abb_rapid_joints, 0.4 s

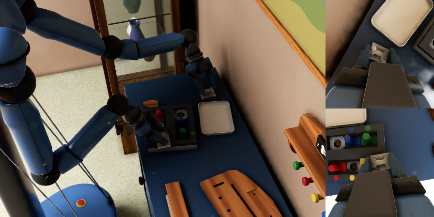R joints -20 -7 128 -13 -86 20, 481 -123 70, 61 -2 -79, -5 -100 -2, 48. L joints 4 45 45 37 -81 -78, 721 130 34, 20 -58 -79, -95 -32 0, 49. Torso joints 615. Base. Camera 337 -1271 1198, 10 75 -65, 98 -20 -8
T_ROB_R: MoveAbsJ [-20.1,-6.8,128.0,-13.1,-86.0,20.2], vmax, fine, tool0;
T_ROB_R: g_MoveTo 47.9;
T_ROB_L: MoveAbsJ [4.2,44.9,45.1,36.8,-80.9,-78.4], vmax, fine, tool0;
T_ROB_L: g_MoveTo 48.5;
Set_torso [614.8];
Set_base [0.0,0.0,0.0];

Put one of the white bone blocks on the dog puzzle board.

T_ROB_R: MoveAbsJ [-20.2,-6.2,125.7,-13.0,-86.5,19.7], vmax, fine, tool0;
T_ROB_R: g_MoveTo 62.9;
T_ROB_L: MoveAbsJ [4.1,45.6,43.7,36.5,-80.7,-78.4], vmax, fine, tool0;
T_ROB_L: g_MoveTo 39.1;
Set_torso [613.9];
Set_base [0.1,0.2,0.0];
